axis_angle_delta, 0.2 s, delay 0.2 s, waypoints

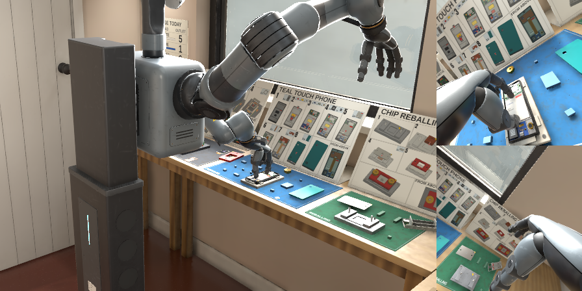R 466 -421 437, 1 0 -100, 100 0 1, 96, tips 17 -13 122, 29 106 123, 6 107 125, -18 107 121. L 472 -30 33, 2 -2 -100, -98 -19 -1, 21, tips 17 -21 123, 26 -72 125, 6 -44 74, -13 -40 67. Base. Camera -720 -1128 667, 63 70 -32, 75 -66 3

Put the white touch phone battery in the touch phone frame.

right position: 0.0 0.0 0.0; rotation: -0.18 0.90 -0.41 0.4; thumb: 0.0 0.0 0.0
left position: -0.2 0.1 0.6; rotation: 0.07 -0.99 0.09 0.5; gripper: 2.2; thumb: 0.0 0.1 0.0; index: 0.0 0.0 0.0; middle: 0.0 0.0 0.0; ring: 0.0 0.0 0.0
base: 0.0 0.0 0.0
